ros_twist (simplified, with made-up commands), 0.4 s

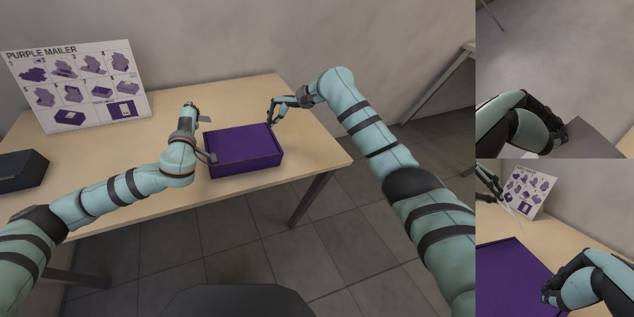R 618 -105 942, -26 40 -88, 82 57 2, 0, tips 12 33 105, 18 40 105, 4 41 105. L 596 123 991, 85 1 -53, -53 -1 -85, 0, tips 13 -34 103, 18 -42 105, 4 -45 104. Base. Head 0 42. Camera 161 0 1330, 62 0 -78, 0 -100 0

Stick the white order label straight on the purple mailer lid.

right_twist: {linear: {x: 0.028, y: 0.015, z: -0.013}, angular: {x: -0.12, y: -0.08, z: 0.53}}
right_gripper: {position: 0.000}
right_thumb: {thumb_x: 0.000, thumb_y: -0.003, thumb_z: -0.001}
right_index: {index_x: 0.001, index_y: 0.005, index_z: 0.001}
right_middle: {middle_x: 0.000, middle_y: 0.000, middle_z: 0.000}
left_twist: {linear: {x: -0.008, y: -0.207, z: 0.001}, angular: {x: 0.00, y: 0.06, z: 0.30}}
left_gripper: {position: 0.000}
left_thumb: {thumb_x: 0.000, thumb_y: 0.000, thumb_z: 0.000}
left_index: {index_x: 0.000, index_y: 0.000, index_z: 0.000}
left_middle: {middle_x: 0.000, middle_y: 0.000, middle_z: 0.000}
cmd_vel: {linear: {x: 0.000, y: 0.000}, angular: {z: 0.000}}
head: {pan: 0.00, tilt: 0.00}
